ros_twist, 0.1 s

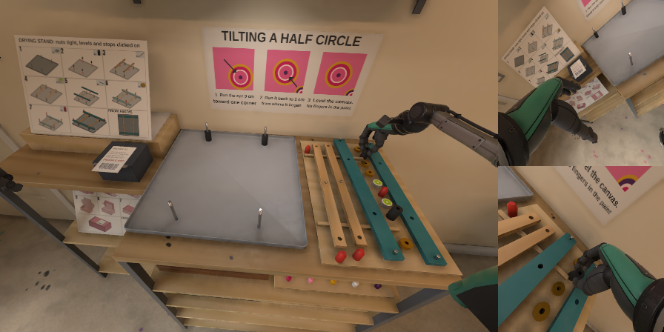R 564 -582 49, 0 -1 -100, 100 -9 0, 15, tips 15 31 124, 24 62 125, 6 61 125, -10 40 61, -21 40 55. L 398 323 218, 0 -1 -100, -93 37 0, 96, tips 15 12 123, 21 -106 124, 4 -106 125, -13 -107 122, -28 -104 102. Base. Head -15 38. Camera 121 -23 491, 70 -20 -68, -26 -97 2

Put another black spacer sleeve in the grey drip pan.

right_twist: {linear: {x: 0.001, y: 0.000, z: 0.025}, angular: {x: 0.00, y: 0.00, z: 0.00}}
right_gripper: {position: 0.000}
right_thumb: {thumb_x: 0.000, thumb_y: 0.000, thumb_z: 0.000}
right_index: {index_x: 0.000, index_y: 0.000, index_z: 0.000}
right_middle: {middle_x: 0.000, middle_y: 0.000, middle_z: 0.000}
right_ring: {ring_x: 0.000, ring_y: 0.000, ring_z: 0.000}
right_little: {little_x: 0.000, little_y: 0.000, little_z: 0.000}
left_twist: {linear: {x: 0.000, y: 0.000, z: 0.000}, angular: {x: 0.00, y: 0.00, z: 0.00}}
left_gripper: {position: 0.096}
left_thumb: {thumb_x: 0.000, thumb_y: 0.000, thumb_z: 0.000}
left_index: {index_x: 0.000, index_y: 0.000, index_z: 0.000}
left_middle: {middle_x: 0.000, middle_y: 0.000, middle_z: 0.000}
left_ring: {ring_x: 0.000, ring_y: 0.000, ring_z: 0.000}
left_little: {little_x: 0.000, little_y: 0.000, little_z: 0.000}
cmd_vel: {linear: {x: 0.000, y: 0.000}, angular: {z: 0.00}}
head: {pan: 0.00, tilt: 0.00}
